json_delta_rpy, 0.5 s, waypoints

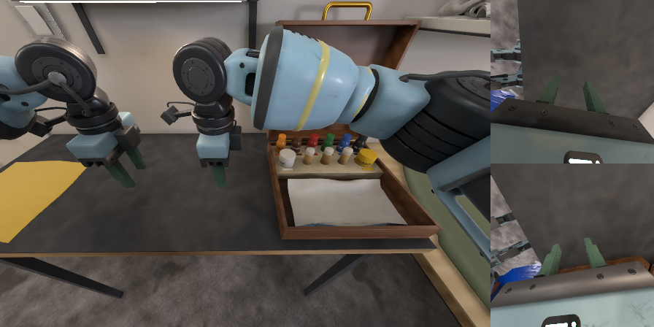R 482 50 93, 1 -1 -100, 100 0 1, 45. L 484 251 94, 1 0 -100, 100 1 1, 45. Base. Head 0 43. Camera 227 -1 362, 73 0 -68, 0 -100 0

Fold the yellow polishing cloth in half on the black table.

{"right": {"position": {"x": 0.2, "y": 0.8, "z": -0.1}}, "left": {"position": {"x": 0.2, "y": 0.8, "z": -0.3}, "rotation": {"roll": -0.1, "pitch": 0.0, "yaw": 0.0}}, "base": {"forward": 2.2, "left": 70.5, "turn_left": 0.1}, "head": {"pan": 0.0, "tilt": -0.1}}
